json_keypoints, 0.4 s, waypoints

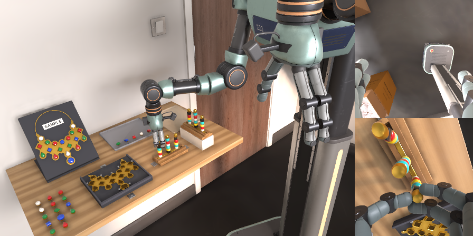R 469 -210 79, 0 0 -100, 5 100 0, 1, tips 0 -11 129, 12 15 132, -12 -1 128. L 349 385 495, 0 0 -100, 0 -100 0, 126, tips 0 75 145, 12 -74 147, -12 -74 147. Base. Camera 630 745 739, -22 -84 -49, -95 29 -8
{"right": {"points": [469.3, -209.3, 198.8, 468.6, -220.0, 78.9, 469.6, -199.5, 78.8], "thumb": [0.0, -10.5, 129.3], "index": [11.5, 15.1, 131.7], "middle": [-11.5, -0.9, 127.5]}, "left": {"points": [349.1, 384.9, 615.3, 348.9, 311.7, 495.4, 348.9, 457.8, 495.3], "thumb": [0.0, 75.1, 145.4], "index": [11.5, -74.1, 146.5], "middle": [-11.5, -74.1, 146.5]}, "base": [0.0, 0.0, 0.000]}

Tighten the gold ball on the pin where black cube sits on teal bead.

{"right": {"points": [469.4, -209.3, 198.1, 468.2, -230.7, 78.2, 470.3, -189.0, 78.0], "thumb": [0.0, -18.0, 129.8], "index": [11.5, 23.6, 130.5], "middle": [-11.5, 19.8, 129.9]}, "left": {"points": [349.3, 384.7, 615.4, 349.1, 311.7, 495.4, 349.1, 457.8, 495.4]}, "base": [0.1, 0.0, 0.000]}
